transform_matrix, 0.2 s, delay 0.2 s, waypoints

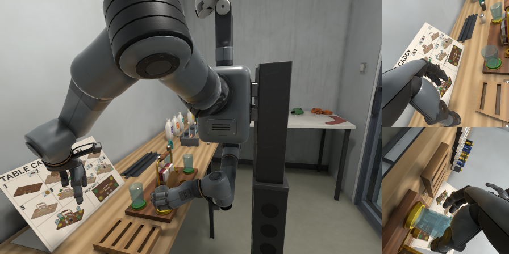R 262 155 96, 81 -48 -33, 50 86 -1, 70, tips 17 3 124, 27 90 125, 6 90 125, -16 90 121. L 439 348 229, -1 0 -100, -71 71 0, 72, tips 17 -2 123, 28 -90 125, 6 -91 124, -13 -40 66. Base. Camera -45 722 545, 30 -91 -27, -95 -29 -6
right matrix: -0.294 0.503 0.813 0.262 0.157 0.864 -0.478 0.155 -0.943 -0.013 -0.333 0.096; gripper: 0.070; thumb: 0.017 0.003 0.124; index: 0.027 0.090 0.125; middle: 0.006 0.090 0.125; ring: -0.016 0.090 0.121
left matrix: -0.709 -0.705 -0.005 0.439 -0.705 0.709 0.000 0.348 0.004 0.004 -1.000 0.229; gripper: 0.072; thumb: 0.017 -0.002 0.123; index: 0.028 -0.090 0.125; middle: 0.006 -0.091 0.124; ring: -0.013 -0.040 0.066
base: 0.000 0.000 0.000

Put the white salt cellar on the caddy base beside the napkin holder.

right matrix: -0.293 0.504 0.812 0.239 0.157 0.864 -0.479 0.170 -0.943 -0.013 -0.332 0.137; index: 0.027 0.089 0.125; ring: -0.016 0.089 0.121
left matrix: -0.713 -0.701 -0.009 0.438 -0.701 0.713 0.001 0.348 0.006 0.007 -1.000 0.229; gripper: 0.073; middle: 0.006 -0.092 0.125; ring: -0.013 -0.040 0.067
base: -0.001 0.000 0.000
